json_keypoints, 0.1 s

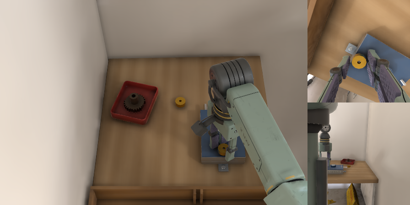R 599 -92 59, 0 0 -100, 49 -87 0, 35. Camera 691 514 992, 7 -62 -78, -100 -3 -6
{"arm": {"points": [599.8, -91.8, 179.1, 585.9, -67.7, 59.1, 612.7, -115.6, 59.0]}}

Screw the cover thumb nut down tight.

{"arm": {"points": [600.0, -91.9, 179.0, 592.2, -85.2, 59.0, 606.9, -98.6, 58.9]}}
